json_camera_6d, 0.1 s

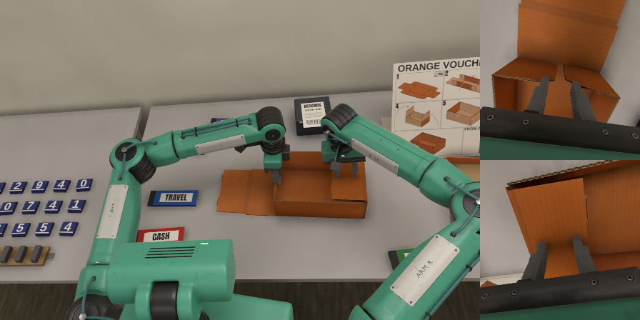R 301 37 1185, 26 63 73, -96 7 29, 38. L 107 40 1232, 14 64 76, 11 -77 63, 32. Base. Camera 1070, -14 -63 -76
{"right": {"position": [0.301, 0.037, 1.185], "rotation": [-0.131, 0.774, -0.620, -0.956, 0.066, 0.285], "gripper": 0.038}, "left": {"position": [0.107, 0.040, 1.232], "rotation": [-0.984, 0.008, 0.176, 0.106, -0.771, 0.627], "gripper": 0.032}, "base": [0.000, 0.000, 0.000]}

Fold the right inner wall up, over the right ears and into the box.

{"right": {"position": [0.316, 0.035, 1.182], "rotation": [-0.131, 0.771, -0.623, -0.956, 0.069, 0.287], "gripper": 0.062}, "left": {"position": [0.109, 0.048, 1.241], "rotation": [-0.985, 0.005, 0.175, 0.109, -0.768, 0.631], "gripper": 0.034}, "base": [0.000, 0.000, 0.000]}
